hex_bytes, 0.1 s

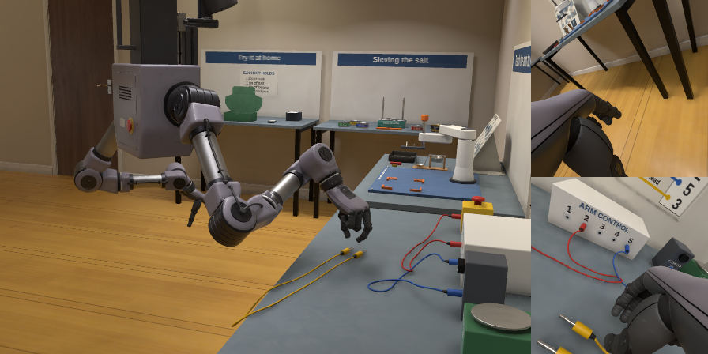R 244 448 1443, 5 100 6, 80 0 -60, 23, tips 15 27 125, 22 66 125, 5 66 125, -11 40 66, -27 38 60. L -226 613 2104, 0 100 0, -88 0 -48, 96, tips 15 12 123, 26 -105 124, 5 -106 125, -16 -106 122, -40 -102 103. Base. Camera 1301, 0 20 98, 100 -2 0

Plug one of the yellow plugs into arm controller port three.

829804843800800800C0C800800800800800800800800800800800800800800800800800800800800800000800800800800800800800800800800800800800800800800800800
